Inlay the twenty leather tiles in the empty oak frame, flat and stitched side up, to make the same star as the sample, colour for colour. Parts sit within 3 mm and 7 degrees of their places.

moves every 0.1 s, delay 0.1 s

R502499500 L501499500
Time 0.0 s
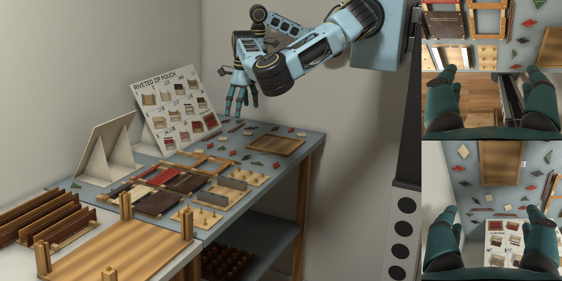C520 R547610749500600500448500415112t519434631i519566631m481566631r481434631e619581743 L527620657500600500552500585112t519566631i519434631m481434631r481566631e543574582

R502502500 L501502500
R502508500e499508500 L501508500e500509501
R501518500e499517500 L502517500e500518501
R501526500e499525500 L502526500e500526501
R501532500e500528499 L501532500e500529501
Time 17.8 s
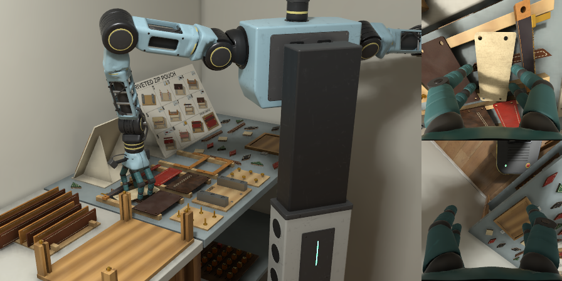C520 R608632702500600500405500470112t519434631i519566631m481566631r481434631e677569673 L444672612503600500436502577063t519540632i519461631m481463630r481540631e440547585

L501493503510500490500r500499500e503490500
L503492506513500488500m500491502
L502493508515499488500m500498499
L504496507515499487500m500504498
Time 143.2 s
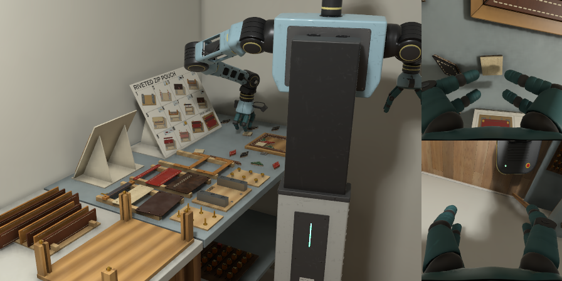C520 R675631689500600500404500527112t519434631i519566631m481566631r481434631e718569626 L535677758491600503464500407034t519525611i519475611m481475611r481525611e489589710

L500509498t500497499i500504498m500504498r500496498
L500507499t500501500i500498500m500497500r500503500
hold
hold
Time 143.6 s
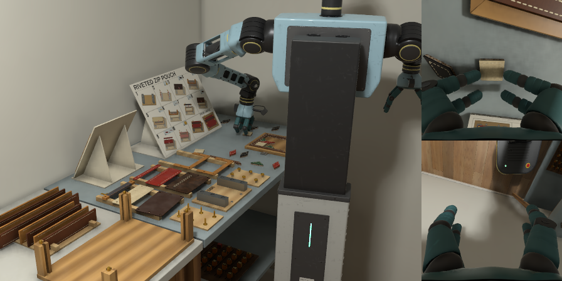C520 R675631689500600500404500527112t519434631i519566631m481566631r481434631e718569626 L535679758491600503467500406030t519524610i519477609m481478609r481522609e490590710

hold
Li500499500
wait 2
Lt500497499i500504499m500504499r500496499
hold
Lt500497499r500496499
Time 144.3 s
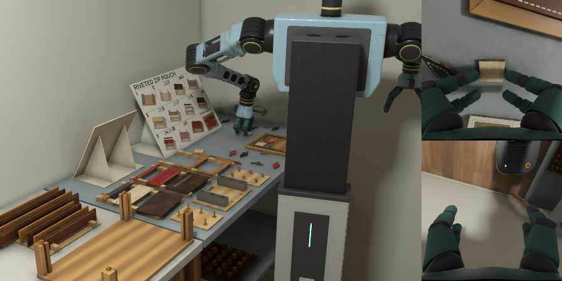C520 R675631689500600500404500527112t519434631i519566631m481566631r481434631e718569626 L535680758491600504467500406032t519524610i519476610m481476610r481524610e490590710

Lt500494500i500505500m500505500r500495500
Lt500495500i500505500m500505500r500495500
Lt500497500i500505500m500505500r500495500
Lt500502500i500503500m500505500r500495500
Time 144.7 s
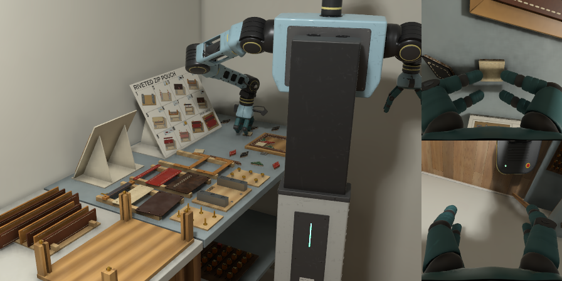C520 R675631689500600500404500527112t519434631i519566631m481566631r481434631e718569626 L535680758491600504467501406023t519519610i519480610m481481609r481519609e490590710

Li500500499m500505500r500495500
Li500500499m500505500r500495500
Lm500505500r500495500
Lm500505500r500495500
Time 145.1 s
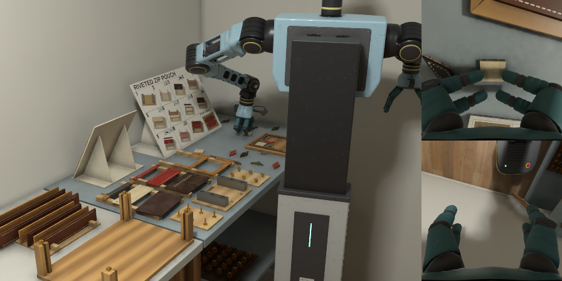C520 R675631689500600500404500527112t519434631i519566631m481566631r481434631e718569626 L535680758491600503467500406024t519521609i519481609m481486609r481514609e490590710

Lm500505500r500495500
Lm500505500r500495500
Lm500505500r500495500
Lm500503500r500497500
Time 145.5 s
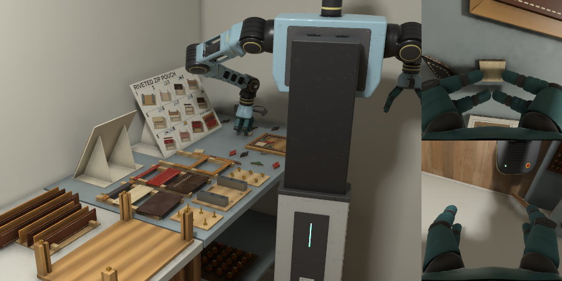C520 R675631689500600500404500527112t519434631i519566631m481566631r481434631e718569626 L535680758491600503467500406024t519521609i519481609m481492609r481508609e490590710

Lt500497499i500503499m500502499r500498499
Lt500495498i500506497m500504496r500496496
Lt500494497i500508496m500505495r500495495
L500498499
L500494499
L503489497500501500500
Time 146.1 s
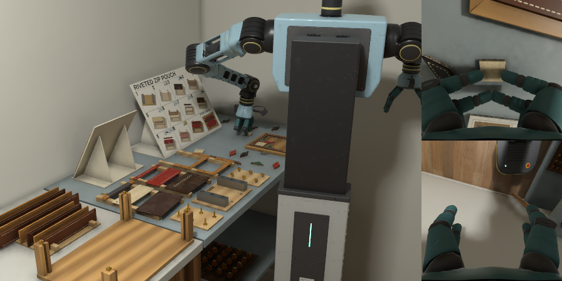C520 R675631689500600500404500527112t519434631i519566631m481566631r481434631e718569626 L535679758491600504467501406023t519520609i519481609m481494608r481506608e490590710

L509483493500502500500
L518480486500505500500
L527481480500507500500
L534485475499509500500
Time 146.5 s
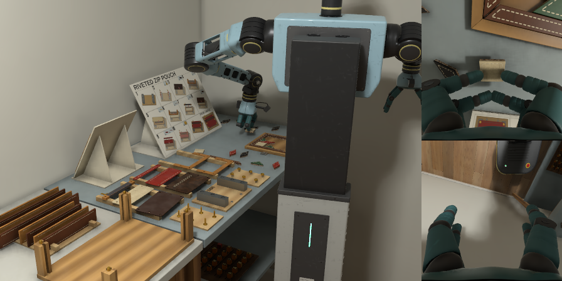C520 R675631689500600500404500527112t519434631i519566631m481566631r481434631e718569626 L539674756491600504464501407023t519520609i519481609m481494608r481506607e489589710

L539491471499511500500
L539499472499511500500
L535508475500510500500
L526512481500507500500
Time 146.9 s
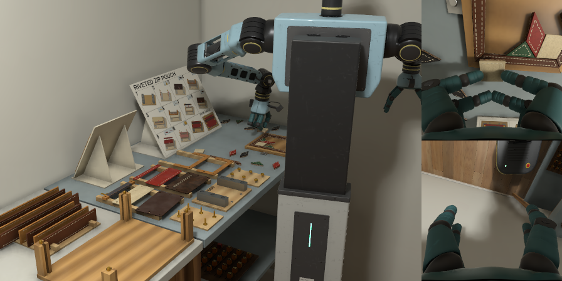C520 R675631689500600500404500527112t519434631i519566631m481566631r481434631e718569626 L552672747492600504453500412023t519520609i519481609m481494608r481506607e491590711

L517511486
L509506492500502499500
hold
L501501498
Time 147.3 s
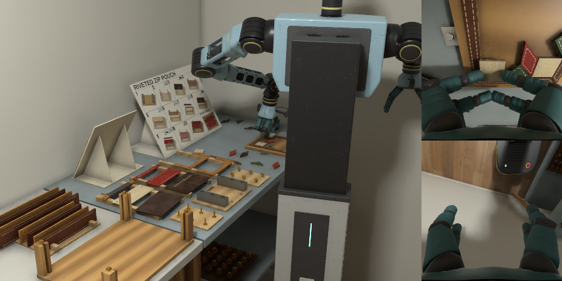C520 R675631689500600500404500527112t519434631i519566631m481566631r481434631e718569626 L557675742492600505448500414023t519520609i519481609m481494608r481506607e495594712

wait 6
L499500499
L499501499500501500500
L499503499
L499504500
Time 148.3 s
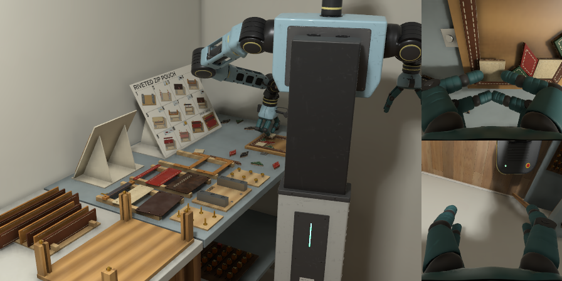C520 R675631689500600500404500527112t519434631i519566631m481566631r481434631e718569626 L558676742493600505448500415023t519520609i519481609m481494608r481506607e495594712

L499505501
L499505501
L499504501
hold
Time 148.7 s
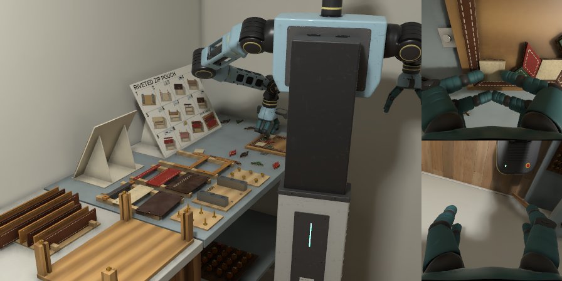C520 R675631689500600500404500527112t519434631i519566631m481566631r481434631e718569626 L557677743493600505448500415023t519520609i519481609m481494608r481506607e496595712

hold
hold
L499499499t500498499i500504498m500502499r500498499
L500498499t500501500i500500499m500499500r500499500
Lt500502500i500498500m500498500r500502500
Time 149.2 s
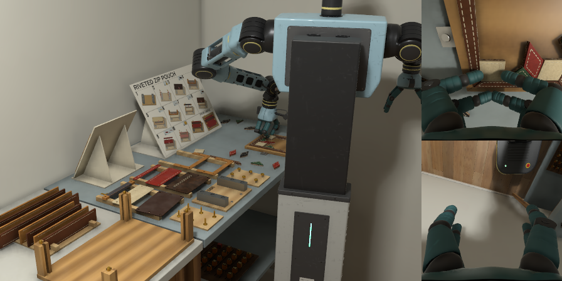C520 R675631689500600500404500527112t519434631i519566631m481566631r481434631e718569626 L557678743493600505448500415023t519520609i519481609m481494608r481506608e496595712

L500497499t500504500i500495500m500496500r500504500
L499494499t500506503i500493503m500486500r500515500
L499490500500499501500t500504501i500495501m500484501r500517501
L498488501500492501500t500501500m500486501
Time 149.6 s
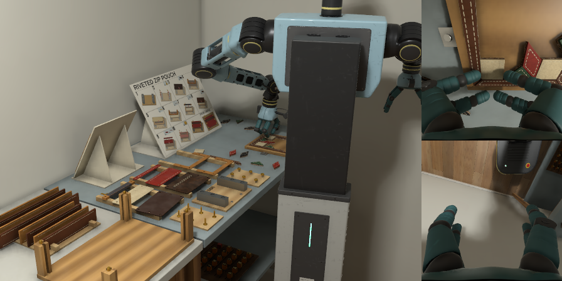C520 R675631689500600500404500527112t519434631i519566631m481566631r481434631e718569626 L557676743493600505448500415032t519525610i519476610m481486608r481513608e496595712

L497488503500484501500m500492501r500508501
L496491506500474500500
L495495509501466500500
L494498510501459501500
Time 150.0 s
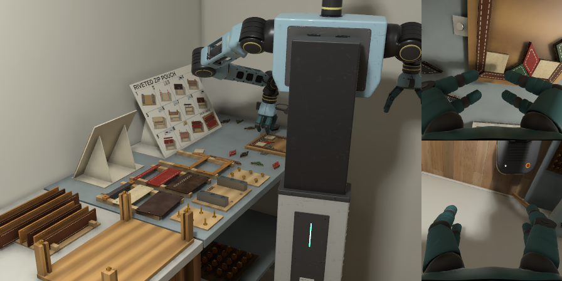C520 R675631689500600500404500527112t519434631i519566631m481566631r481434631e718569626 L556673744491600503466500406034t519525609i519475610m481476609r481524609e495594713

L492499511500454501500r500501500
L492499512500451501500
L492499513500450501500
L492500513500450501500
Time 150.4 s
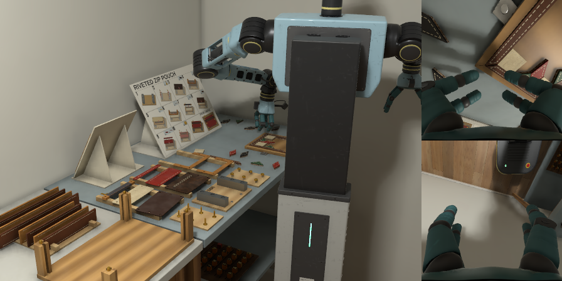C520 R675631689500600500404500527112t519434631i519566631m481566631r481434631e718569626 L554673749490599497526500403034t519525609i519474610m481475609r481525609e497596713

L492500512500450501500
L492500512500450501500
L491499512500450501500
L491499512500450501500
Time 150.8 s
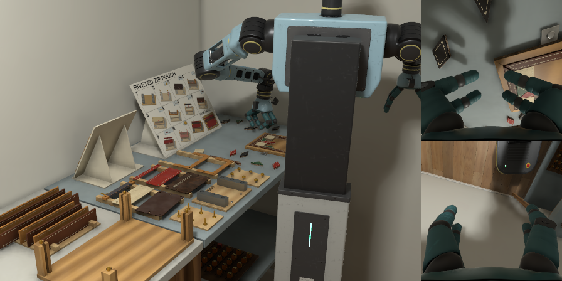C520 R675631689500600500404500527112t519434631i519566631m481566631r481434631e718569626 L552673753492599491570500429034t519525609i519474610m481475609r481525609e498597713

L491499512500450501500
L492500512500450501500
L492500512500450500500
L492500512500450500500
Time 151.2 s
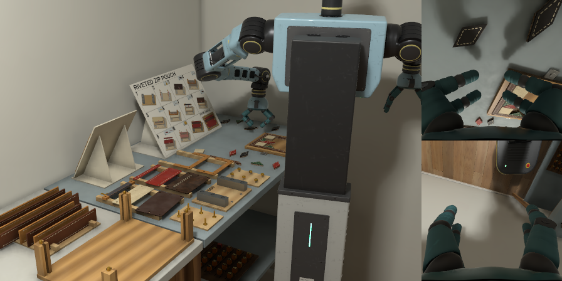C520 R675631689500600500404500527112t519434631i519566631m481566631r481434631e718569626 L549673757497599487598500480034t519525609i519474610m481475609r481525609e498598712

L491499512499450500500
L491499512499450500500
L491499512500450500500
L492500512500450499500
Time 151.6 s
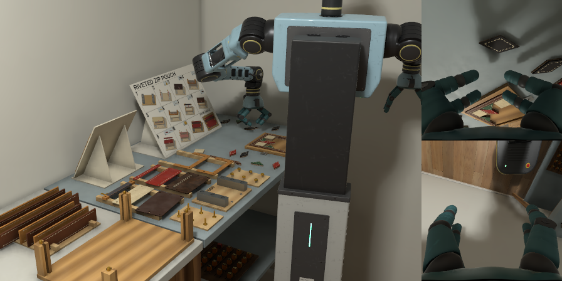C520 R675631689500600500404500527112t519434631i519566631m481566631r481434631e718569626 L547673762505599487592501538034t519525609i519474610m481475609r481525609e497598711

L491500511500450499500
L491499511500450499500
L491499511500450499500
L492499512500450499500
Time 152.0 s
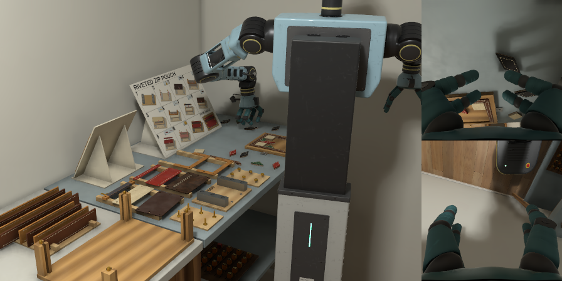C520 R675631689500600500404500527112t519434631i519566631m481566631r481434631e718569626 L544673766513599493550500587034t519525609i519474610m481475609r481525609e495599709

L492500511500450499500
L492500511500450499500
L492499511500450499500
L492499511501450499500
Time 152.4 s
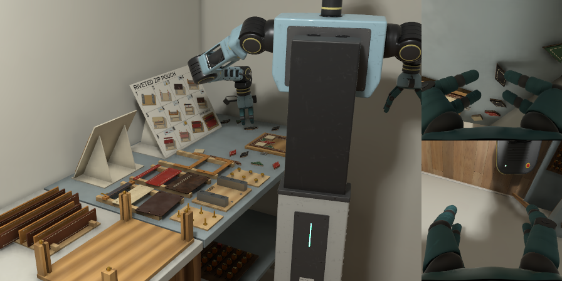C520 R675631689500600500404500527112t519434631i519566631m481566631r481434631e718569626 L541673770516599500500500600034t519525609i519474610m481475609r481525609e494599707

L493499511501450499500e499506493
L493500511501450499500
L493500511501450499500
L493499511501450499500
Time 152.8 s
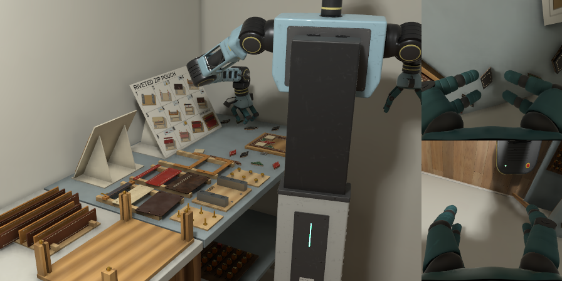C520 R675631689500600500404500527112t519434631i519566631m481566631r481434631e718569626 L539673775514599510445500583034t519525609i519474610m481475609r481525609e493600705

L493499511501452499500
L493499511501459499500
L492499512502467500500
L492500512502479500500
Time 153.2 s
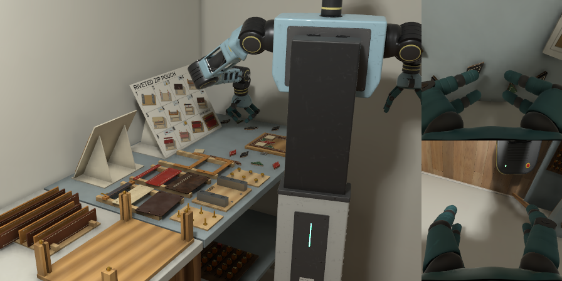C520 R675631689500600500404500527112t519434631i519566631m481566631r481434631e718569626 L536673779508598516410500544034t519525609i519474610m481475609r481525609e494602705

L493500512502489500500
L493499512
L492499512501498500500
L492499511
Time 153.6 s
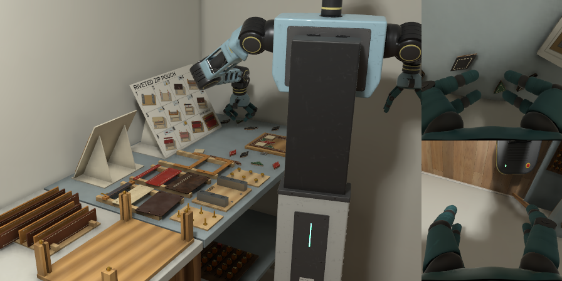C520 R675631689500600500404500527112t519434631i519566631m481566631r481434631e718569626 L534673783506598519405500531034t519525609i519474610m481475609r481525609e496603706

L492499511501500500500
L492499511502500500500
L492499512
L492499512
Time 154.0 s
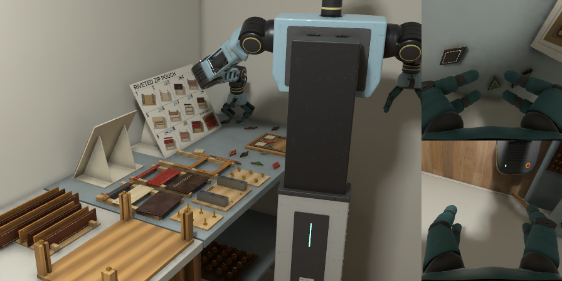C520 R675631689500600500404500527112t519434631i519566631m481566631r481434631e718569626 L531673788506598520405500530034t519525609i519474610m481475609r481525609e498603707

L493499512501500499500
L493500511
L493499512502500500500
L492499511502500500500
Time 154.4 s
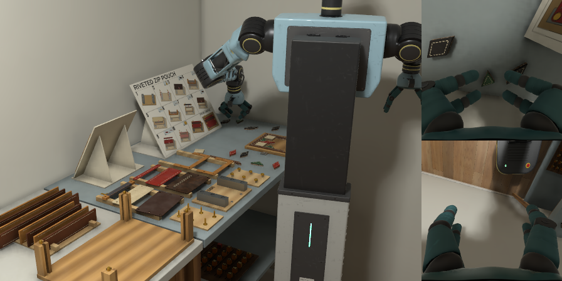C520 R675631689500600500404500527112t519434631i519566631m481566631r481434631e718569626 L529673793507598521405500530034t519525609i519474610m481475609r481525609e500603710

L492499511
L492499512
L492499512501500500500
L493499512502500500500
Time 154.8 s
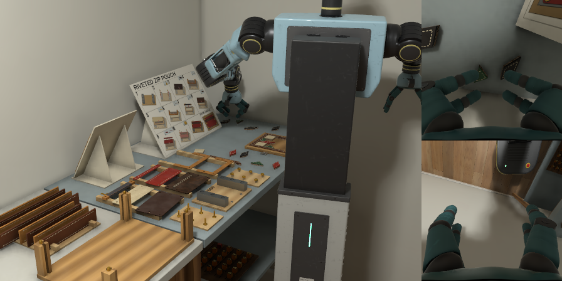C520 R675631689500600500404500527112t519434631i519566631m481566631r481434631e718569626 L526673796507597522405500530034t519525609i519474610m481475609r481525609e502602712

L493499511
L495499507
hold
hold
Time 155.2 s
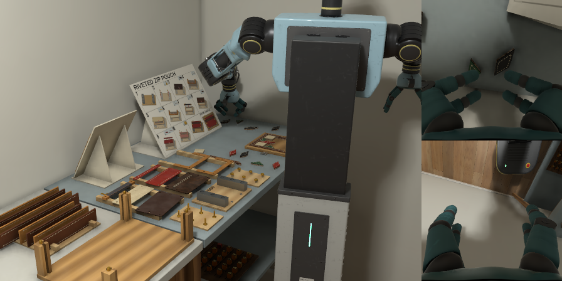C520 R675631689500600500404500527112t519434631i519566631m481566631r481434631e718569626 L524673800507597523405500530034t519525609i519474610m481475609r481525609e504602714

hold
L497499503
L495499507501500500500
L494499509
L495500508
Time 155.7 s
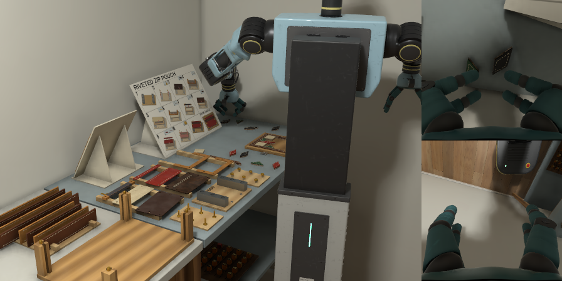C520 R675631689500600500404500527112t519434631i519566631m481566631r481434631e718569626 L524673801507597524405500530034t519525609i519474610m481475609r481525609e505601715

L496501505
L498501503
hold
hold
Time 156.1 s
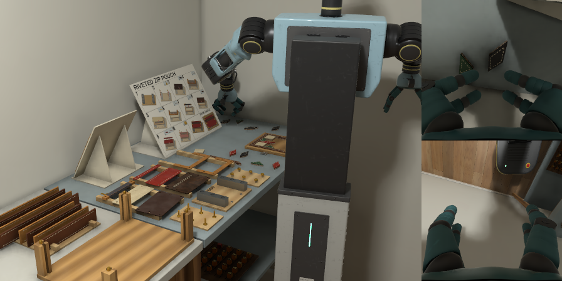C520 R675631689500600500404500527112t519434631i519566631m481566631r481434631e718569626 L522673804507597524405500530034t519525609i519474610m481475609r481525609e507601717

hold
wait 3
L497503497501503499500t500499499i500501499m500501499r500498499
L495507495501506499500t500497499i500504498m500504498r500495498
L494510495501507499500t500499500i500501500m500501500r500499500
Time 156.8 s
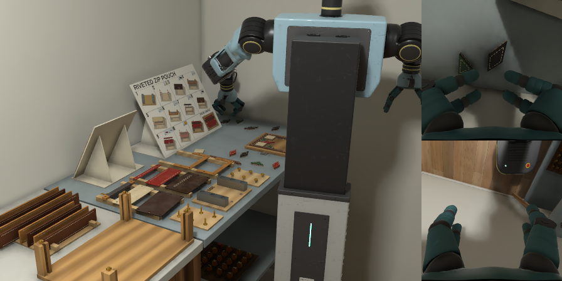C520 R675631689500600500404500527112t519434631i519566631m481566631r481434631e718569626 L522673804507597524405500531034t519525609i519475610m481475609r481525609e508601717

L495512496500506500500t500497499i500504499m500504499r500496499
L498511497500504500500t500499500i500501500m500501500r500499500
L500509498t500498499i500504498m500504499r500496499
L500506498t500499500i500501499m500501500r500499500
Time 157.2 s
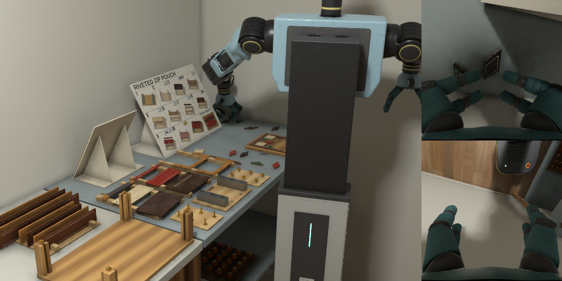C520 R675631689500600500404500527112t519434631i519566631m481566631r481434631e718569626 L520677803510597524407500538028t519522608i519478609m481479608r481521608e508601716

L500504499t500500501i500500501m500499501r500501501
Li500499501
L500500499
hold
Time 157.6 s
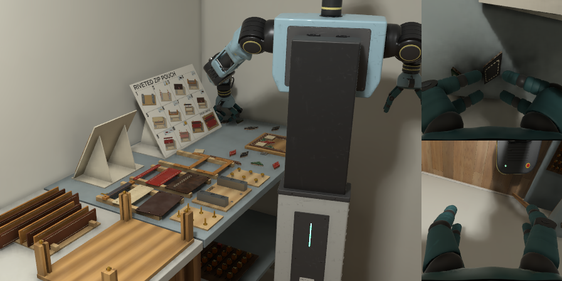C520 R675631689500600500404500527112t519434631i519566631m481566631r481434631e718569626 L521679803510597524408500538027t519522609i519478609m481479609r481521609e509602717

hold
Lt500495500i500505500m500505500r500495500
hold
Lt500495500m500505500r500495500
Lt500495500i500505500m500505500r500495500
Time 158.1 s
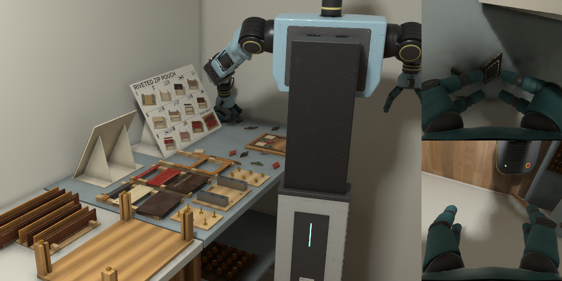C520 R675631689500600500404500527112t519434631i519566631m481566631r481434631e718569626 L520679803510597524408500538020t519518609i519482609m481482609r481518609e509602717

Lt500495500i500505500m500505500r500495500
Lt500500499i500500501m500505500r500495500
Lt500501500i500499500m500505500r500495500
Lm500505500r500495500
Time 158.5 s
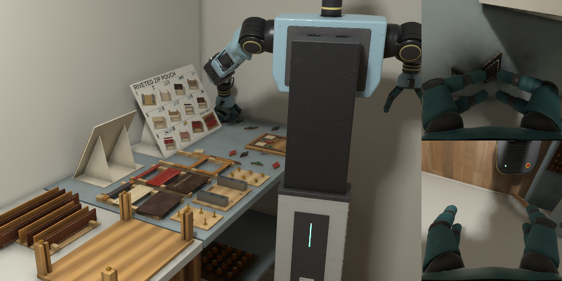C520 R675631689500600500404500527112t519434631i519566631m481566631r481434631e718569626 L520679803510597524408500538014t519515609i519484609m481487609r481513609e509602717

Lm500505500r500495500
Lm500505500r500495500
Lm500505500r500495500
Lt500499499i500502499m500501499r500499499
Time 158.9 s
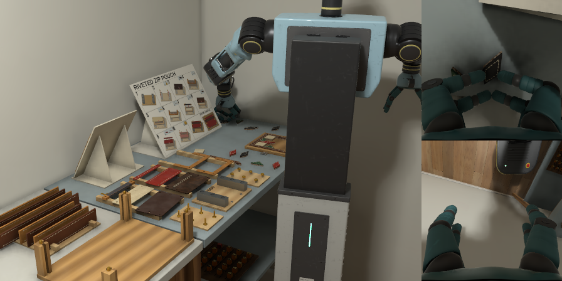C520 R675631689500600500404500527112t519434631i519566631m481566631r481434631e718569626 L520679803510597524408500538016t519516609i519484609m481492609r481507609e509602717

Lt500497498i500504498m500502497r500498497
Lt500497499m500502498r500498498
L500499499i500503499
L500496499
L500491497500501500500
L505485491500506500500
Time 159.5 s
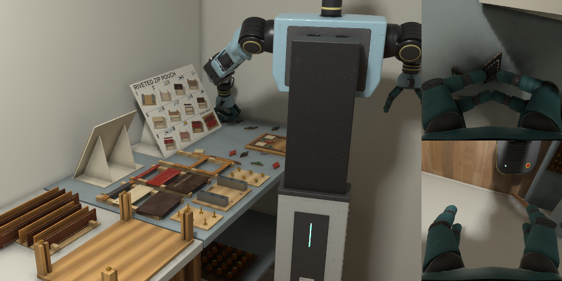C520 R675631689500600500404500527112t519434631i519566631m481566631r481434631e718569626 L521679803510597524408500538014t519514609i519484609m481493608r481507608e509602717

L511481481500512500500i500504498m500502498
L519481467500521500500t500497499i500505498r500497498
L526485455500529500500t500497498i500505497m500503497
L532491446499535500500t500496498i500506497m500504498
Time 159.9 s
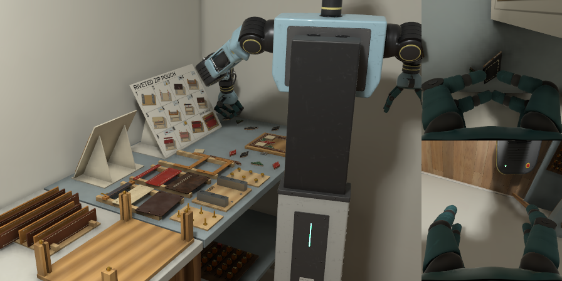C520 R675631689500600500404500527112t519434631i519566631m481566631r481434631e718568626 L526672794514596522417499556014t519514609i519484609m481494608r481506608e498601710

L536496440499539499500t500496497m500504497r500496497
L538499437499542499500i500507496m500505497r500495497
L539499436499543499500t500495497
L539500436499543499500i500508495
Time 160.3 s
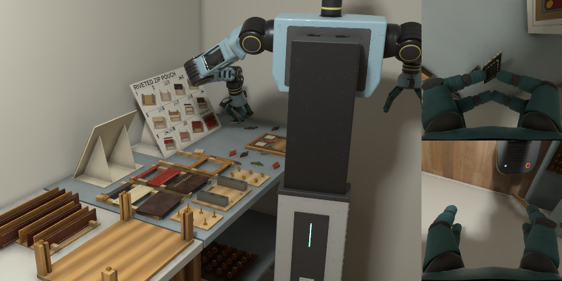C520 R675631689500600500404500527112t519434631i519566631m481566631r481434631e718569626 L536671777521597515446498584014t519514609i519484609m481494608r481506608e491600703

L539500436498542499500
L539500436498542500500
L539500436499543500500
L539500437499543500500
